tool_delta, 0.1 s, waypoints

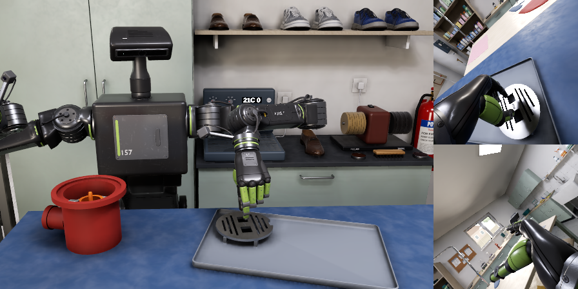R -546 169 762, 31 -13 -94, -92 -28 -27, 96, tips 15 -12 123, 21 106 124, 4 106 125, -13 107 122, -28 104 102. L 66 426 846, 0 100 -3, -13 3 99, 17, tips 15 -24 124, 15 -69 125, 6 -43 75, -10 -40 66, -22 -39 60. Camera 488, 0 30 95, 100 0 0

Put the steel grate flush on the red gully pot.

R500500500501500500500 L500500506501500500501t500501500i500500500m500500500r500500500l500500500
